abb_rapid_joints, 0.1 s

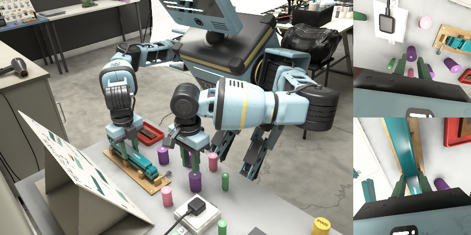R joints 134 -1 -102 58 -73 86 -34, 592 28 60, 0 0 -100, -100 -1 0, 33. L joints 137 48 -95 98 -79 95 -129, 531 263 105, 0 1 -100, 1 -100 -1, 29. Torso joints 335. Base. Camera 933 732 644, -53 -67 -52, -75 65 -8
T_ROB_R: MoveAbsJ [134.1,-1.4,-102.3,57.7,-72.7,86.1,-33.7], vmax, fine, tool0;
T_ROB_R: g_MoveTo 33.3;
T_ROB_L: MoveAbsJ [137.3,47.9,-94.6,98.3,-79.2,95.4,-129.1], vmax, fine, tool0;
T_ROB_L: g_MoveTo 28.8;
Set_torso [335.0];
Set_base [0.0,0.0,0.0];

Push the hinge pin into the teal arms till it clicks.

T_ROB_R: MoveAbsJ [133.9,-1.3,-102.4,57.8,-72.9,85.9,-33.7], vmax, fine, tool0;
T_ROB_R: g_MoveTo 1.0;
Set_base [0.1,0.0,0.0];
